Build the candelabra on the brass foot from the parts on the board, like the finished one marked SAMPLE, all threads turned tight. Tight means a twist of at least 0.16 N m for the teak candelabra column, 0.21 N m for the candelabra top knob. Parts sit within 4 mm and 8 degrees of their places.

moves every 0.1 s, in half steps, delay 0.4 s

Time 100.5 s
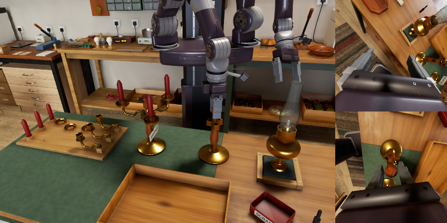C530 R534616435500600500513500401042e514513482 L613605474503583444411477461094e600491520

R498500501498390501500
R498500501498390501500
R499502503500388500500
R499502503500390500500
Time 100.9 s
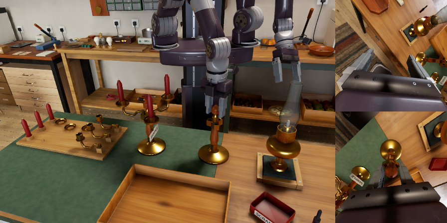C530 R534616435500600500583500444042e514513482 L613605473503583444411477461094e600491520

R499502503498390501500
R499500503498388501500
R497500503498388501500
R498500501500390500500
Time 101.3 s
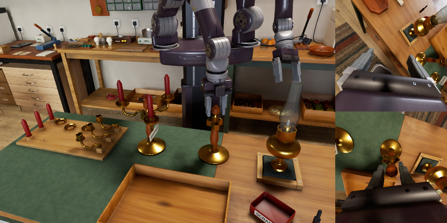C530 R534616435500600500597500524042e514513482 L613605474503583444411477461094e600491520

R498502501500390500500
R498502501498390501500
R497502503498390501500
R499502503498390501500
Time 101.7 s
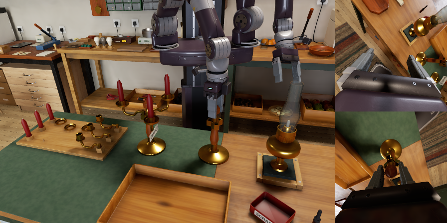C530 R534616435500600500556500583042e514513483 L613605474503583444411477461094e600491520

R499500503498388501500
R499500503500388500500
R499502503500390500500
R498502501500440500460
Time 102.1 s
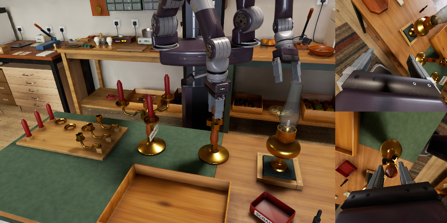C530 R534616435500600500466500594042e514513482 L613605473503583444411477461094e600491520

R498502501500528500460
R497502503500590500463
R497502503500610500500
R497504503500612500500
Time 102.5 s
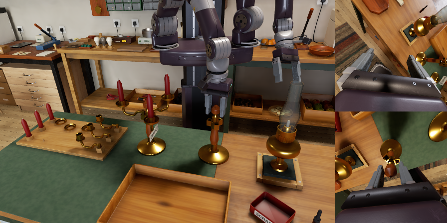C530 R534616435500600500408500538042e515513482 L613605474503583444411477461094e600491520

R497508503500610500500
R497510503500610500500
R497510503499612498500
R497510503499612498500
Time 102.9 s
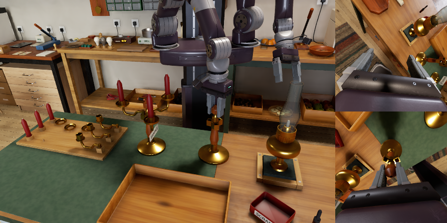C530 R534616435500600500427499569029e515513482 L613605474503583444411477461094e600491519

R497510503500612500500
R497508503502610499500
R497510503502610499500
R497510503502610499500
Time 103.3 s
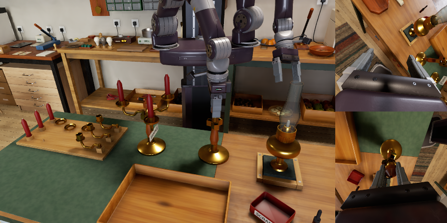C530 R534616435500600500513500599029e515513482 L613605474503583444411477461094e600491519

R497508503501610497500
R497508503501612497500
R497510503501612497500
R497508503501612497500
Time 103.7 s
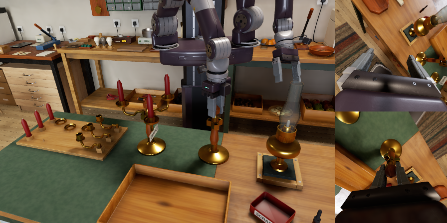C530 R534616435500600500582500557029e515513482 L613605474503583444411477461094e600491519

R497508503501612497500
R497508503501610497500
R497510503501610497500
R498502501500500500500
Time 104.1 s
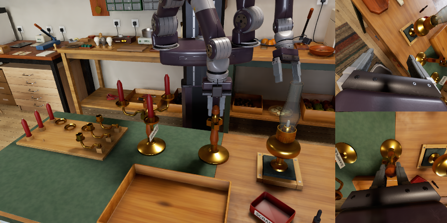C530 R534616435499600500597501477029e515513483 L613605474503583444411477461094e600491519

hold
hold
hold
hold
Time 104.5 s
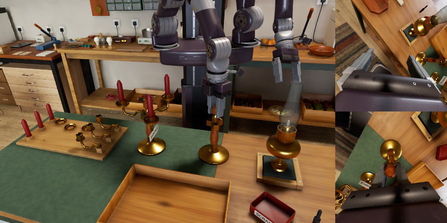C530 R534617435500600500549500413030e515513482 L613605474503583444411477461094e600491519

hold
R499504503500506500500
R499508503500516500500
R499512503500526500500
R499512503500530500500
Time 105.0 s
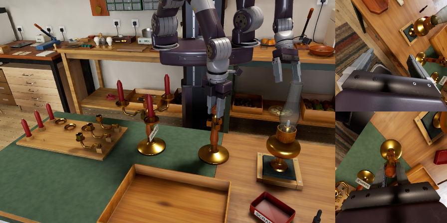C530 R534617435499600500565501424029e515513482 L613605474503583444411477461094e600491520

R499512503500530500500
R499512503500530500500
R499512503500532500500
R499512503500532500500
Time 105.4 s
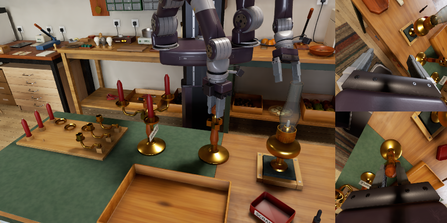C530 R534617435499600500555500416029e515514482 L613605474503583444411477461094e600491519

R496512501500524500500
hold
hold
hold
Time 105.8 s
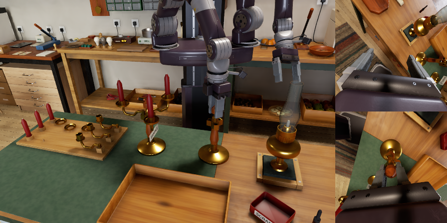C530 R534617435499600500536500407029e515514482 L613605474503583444411477461094e600491519

R499512503502510499500
R499514503502520499500
R496514501500520500500
hold
hold
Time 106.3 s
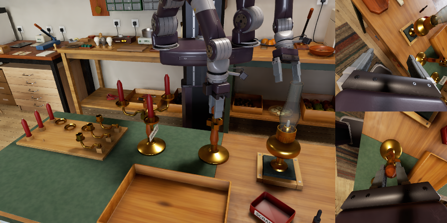C530 R534617435499600500530500405029e515514482 L613605474503583444411477461094e600491519

hold
R497502499500500500519
hold
hold
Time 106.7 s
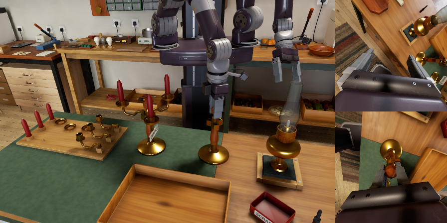C530 R534617435499600500520500402029e515514482 L613605474503583444411477461094e600491519

hold
R500496504
R498478505499502498500
R496458506499504498500
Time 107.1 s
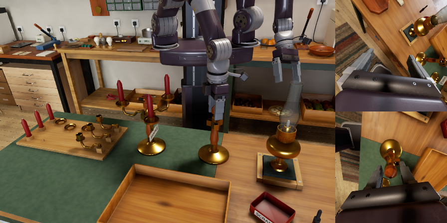C530 R534617434499600500520500402048e515514482 L613605474503583444411477461094e600491520

R484436509500510500500
R467422515500518500500
R442420523502532499500
R422428531502542499503
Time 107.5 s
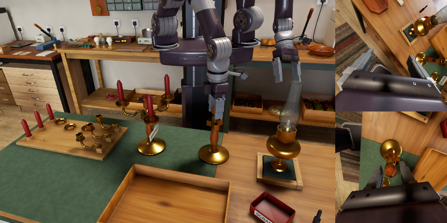C530 R534615435500600500519500402048e514512483 L613605474503583444411477461094e600491520

R408438535503544501500
R406448534501540502500
R415462530501534502500
R424472526503530501503
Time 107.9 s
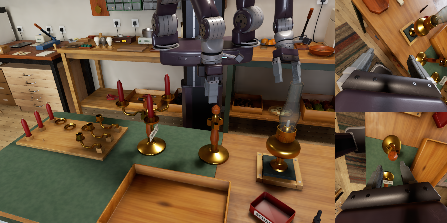C530 R527599437500600500505499400048e509501490 L613605474502583444411477461094e600491519

R427476527503528501500
R425478532501530502500
R412482544501536502500
R404486556500538500500
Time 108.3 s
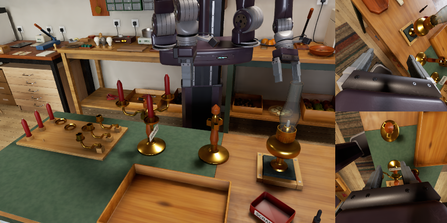C530 R509588444500600499476499403051e498491500 L613605474503583444411477461094e600491519

R407494563500538500500
R416504564501538502503
R434510557501532504500
R444514553501526502500
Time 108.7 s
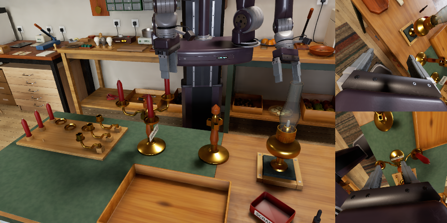C530 R492582451500600500454500411054e491486508 L613605473502583444411477461094e600491519

R438522555503528501500
R427534560503534501500
R417548557501540502500
R412556550501540502500
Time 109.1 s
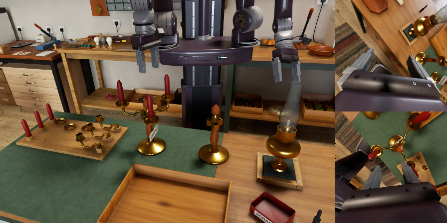C530 R476582462501600499434500425057e485483518 L613605474503583444411477461094e600491519

R421560538501536502500
R431558528501530502500
R441556519501526502500
R442558517501526502500
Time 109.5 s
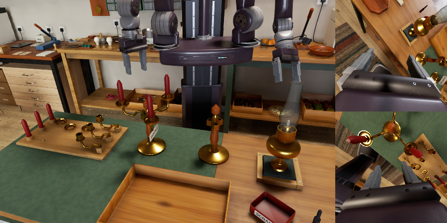C530 R460589475501600499416500446057e480483521 L613605474503583444411477461094e600491519

R433568516501530502500
R422578516501534502500
R417584514501534502500
R416584512499534503500
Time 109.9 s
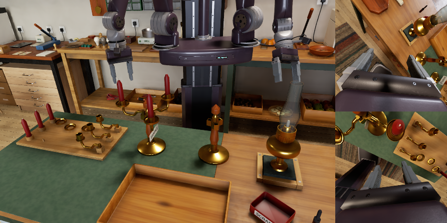C530 R445600482501600499406501467057e470489516 L613605474503583444411477461094e600491519

R422580510499532503500
R429574507500528504500
R444558505501522504500
R463540504501514502500
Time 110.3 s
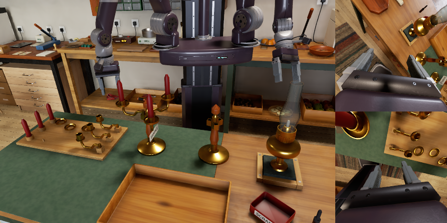C530 R430616485501600500401501490057e455500509 L613605474503583444411477461094e600491519

R482522503
R496508501499502503500
hold
hold
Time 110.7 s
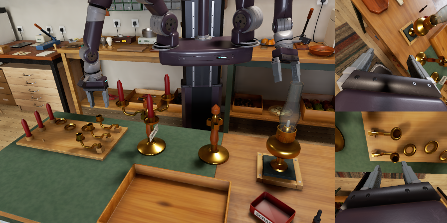C530 R415631486501600500401501510057e442513506 L613605474503583444411477461094e600491519

hold
hold
hold
R503500501
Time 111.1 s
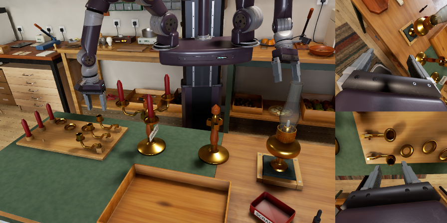C530 R412633486500600500401500513057e440516506 L613605474503583444411477461094e600491519

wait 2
R503506501
R503522501
R502540499
R499546498500498500500
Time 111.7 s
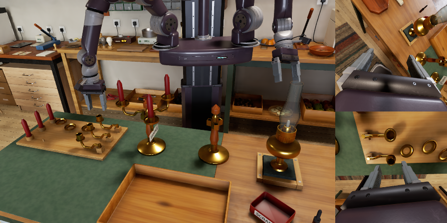C530 R413633486500600500401500513057e440516506 L613605474503583444411477461094e600491519

R500544500
R500538500500500500500
R503530501
R502516499
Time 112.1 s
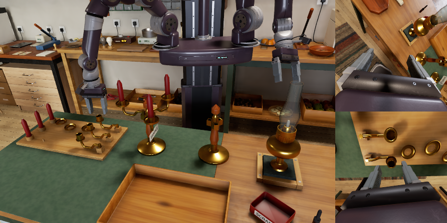C530 R413639486500600500401500513057e439519504 L613605474503583444411477461094e600491519

hold
R501502502
R501502502500500500460
R501500502500500500460
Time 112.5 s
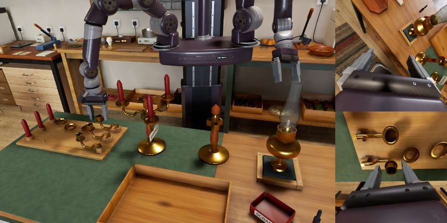C530 R413646485501600500401501513057e436526502 L613605474503583444411477461094e600491519

R501500502500500500460
R501502502500500500490
R500502500501500502490
R500502500501500502490
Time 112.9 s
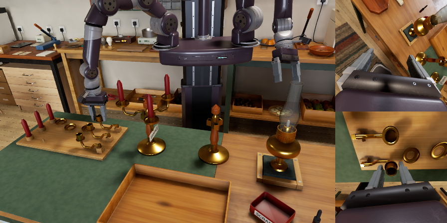C530 R413647485500600500401500513028e436527502 L613605474503583444411477461094e600491519

hold
hold
hold
hold
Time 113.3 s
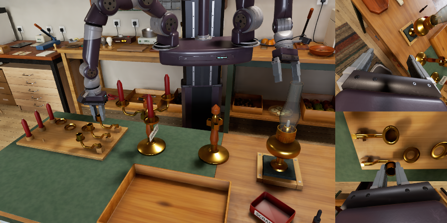C530 R413646485501600500401501512026e436526502 L613605474503583444411477461094e600491519

R500482500499500503500
R500460500
R500446500499498503500
R504438500499494503500
R522426500499474503500
R536414498500452500500
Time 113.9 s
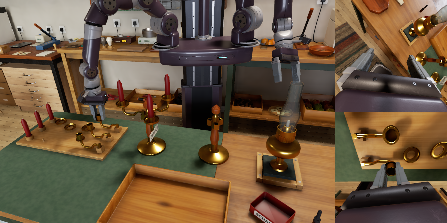C530 R413645485501600500401501512026e436525503 L613605474503583444411477461094e600491519

R551408499502438499500
R559406498502430499500
R569408494499428498500
R574412492499428498500
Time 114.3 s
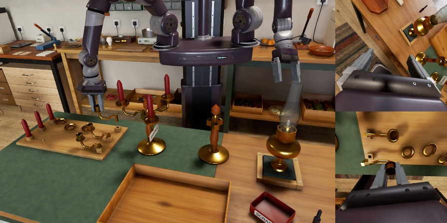C530 R414631485498600499400498503026e442513506 L613605474503583444411477461094e600491519

R572424492501434497500
R568436492501440497500
R562446488501446497500
R561452486501448497500
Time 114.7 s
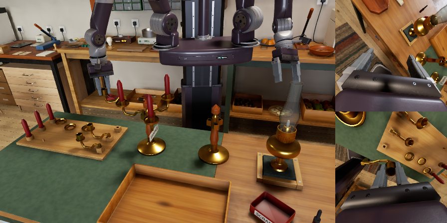C530 R424614484498600499408498461026e456497511 L613605474503583444411477461094e600491520

R570454476499440498500
R584454462500430500500
R591466448500424500500
R589480436499426498500
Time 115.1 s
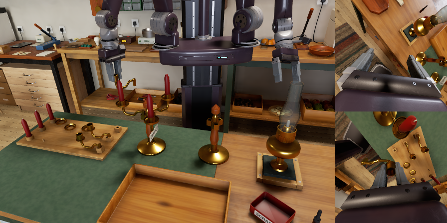C530 R440596482499600499440498420026e470487518 L613605474503583444411477461094e600491520

R580494431501434497500
R568504434501442497500
R561510437499448496500
R559512442499452496500
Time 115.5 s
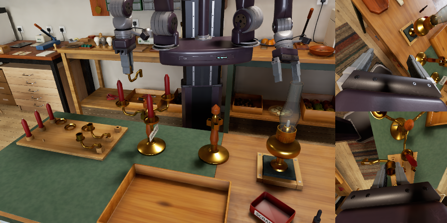C530 R454587476499600499478498402026e480483521 L613605474503583444411477461094e600491520

R569516442499446498500
R585518442498438501500
R598518450498432501500
R606518464499430498500
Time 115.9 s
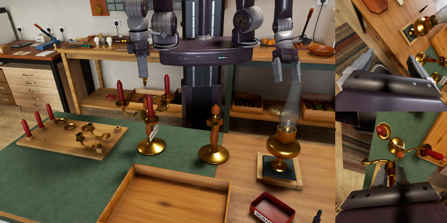C530 R471586461500600499526499403026e484486512 L613605474503583444411477461094e600491520

R607518481499432498500
R604516495499438498500
R591512506499448498500
R581510513499454498500
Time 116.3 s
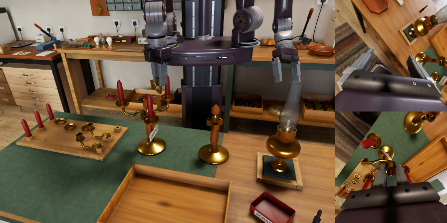C530 R489590447500600499568499427026e490490502 L613605474503583444411477461094e600491520

R587512517500450500500
R597514517500444500500
R606518518500440500500
R609522519501436497500
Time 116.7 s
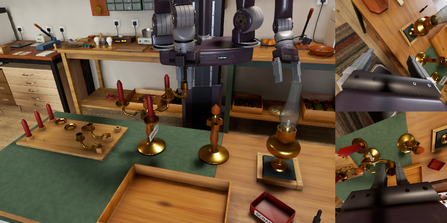C530 R511593445501600499593499464026e499493498 L613605474503583444411477461094e600491520

R609526519501434497500
R608530517499434498500
R598534512499438498500
R581536508499444498500
